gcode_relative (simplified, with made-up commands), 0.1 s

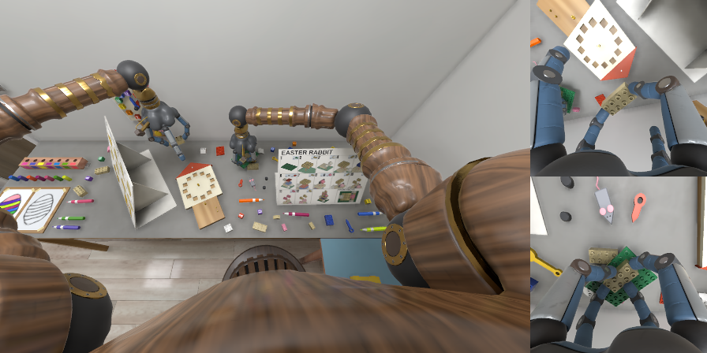R 670 -7 72, 0 0 -100, 77 64 0, 25, tips 0 -19 175, 39 0 178, 0 26 174, -37 0 178. L 696 290 247, -5 -2 -100, -33 94 0, 57, tips 0 37 178, 115 0 177, 0 -39 178, -115 0 177. Base. Camera 104 -10 855, 48 -9 -87, -18 -98 0

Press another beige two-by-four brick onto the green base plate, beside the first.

T1 G91 G1 X-0.5 Y17.1 Z-1.1 A-0.4 B0.0 C1.7 S10.5
T1 M100 (thumb) 0.0 0.0 -0.9
T1 M100 (index) -1.0 1.0 -1.0
T1 M100 (middle) 0.0 -0.2 -1.0
T1 M100 (ring) 0.1 0.8 -1.0
T2 G91 G1 X0.0 Y0.0 Z0.0 A0.0 B0.0 C0.0 S42.2
